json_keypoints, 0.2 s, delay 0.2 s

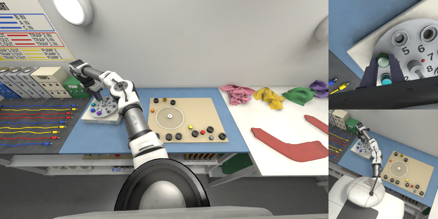R 798 421 79, 0 -1 -100, -39 -92 1, 23. Base. Head -2 50. Camera 247 -3 600, 64 -2 -76, -3 -100 0
{"arm": {"points": [797.9, 422.0, 199.3, 806.4, 441.3, 79.2, 789.4, 401.3, 79.4]}, "base": [0.0, 0.0, 0.000], "head": [-0.033, 0.870]}

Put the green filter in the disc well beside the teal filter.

{"arm": {"points": [797.6, 422.1, 197.6, 809.2, 448.2, 77.5, 786.3, 394.5, 77.8]}, "head": [-0.032, 0.869]}
